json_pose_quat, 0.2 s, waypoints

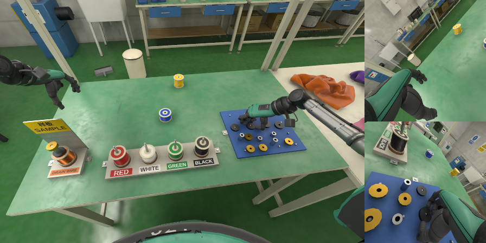R 480 -370 4, 0 1 -100, 54 84 0, 22, tips 16 19 107, 17 70 108, 6 44 74, -10 40 66, -22 39 60. L 585 344 169, 1 0 -100, -96 29 -1, 74, tips 15 -2 125, 23 -91 125, 7 -91 125, -10 -40 66, -22 -39 59. Base. Head -8 49. Camera 95 -10 569, 62 -9 -78, -13 -99 1
{"right": {"position": [0.480, -0.370, 0.004], "rotation": [0.002, -0.281, -0.960, -0.002], "gripper": 0.022, "thumb": [0.016, 0.019, 0.107], "index": [0.017, 0.070, 0.108], "middle": [0.006, 0.044, 0.074], "ring": [-0.010, 0.040, 0.066], "little": [-0.022, 0.039, 0.060]}, "left": {"position": [0.585, 0.344, 0.169], "rotation": [0.003, -0.595, 0.804, -0.004], "gripper": 0.074, "thumb": [0.015, -0.002, 0.125], "index": [0.023, -0.091, 0.125], "middle": [0.007, -0.091, 0.125], "ring": [-0.010, -0.040, 0.066], "little": [-0.022, -0.039, 0.059]}, "base": [0.000, 0.000, 0.000], "head": [-0.135, 0.848]}

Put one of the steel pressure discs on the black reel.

{"right": {"gripper": 0.005, "thumb": [0.017, 0.028, 0.105], "index": [0.018, 0.065, 0.106], "middle": [0.006, 0.043, 0.072], "ring": [-0.010, 0.040, 0.064], "little": [-0.021, 0.039, 0.058]}, "left": {"position": [0.585, 0.343, 0.170], "little": [-0.021, -0.039, 0.059]}, "head": [-0.137, 0.846]}
